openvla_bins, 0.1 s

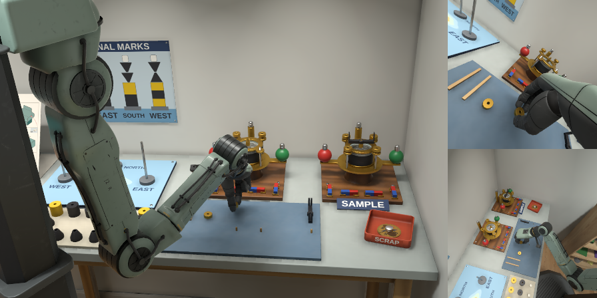R 29 153 1481, 6 88 46, 15 -47 87, 17, tips 19 36 149, 31 72 150, 8 71 150, -13 48 74. Base. Camera 878, -6 -89 -46

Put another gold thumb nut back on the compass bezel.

135 113 136 128 128 128 4 128 128 128 128 128 128 128 128 128 128 128 128 128 128 128
